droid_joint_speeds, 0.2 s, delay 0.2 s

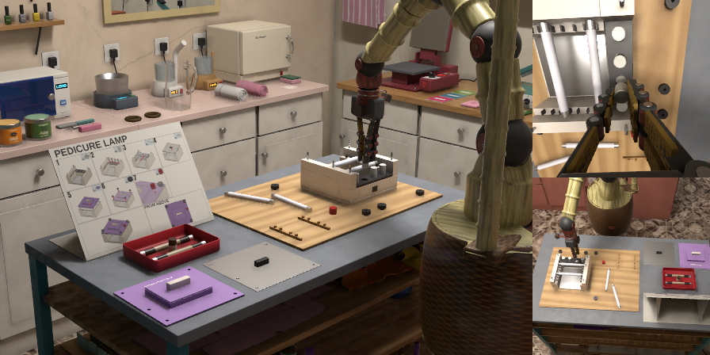R joints 24 15 31 86 0 47 -107, 567 -243 146, 1 0 -100, -99 13 -1, 19. Torso joints 264. Base. Camera -692 1731 844, 61 -73 -31, -77 -64 0

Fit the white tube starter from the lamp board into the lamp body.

[0.00, 0.06, 0.05, -0.01, 0.00, -0.10, 0.00, 0.90, 0.000, 0.000, 0.000, 0.00]
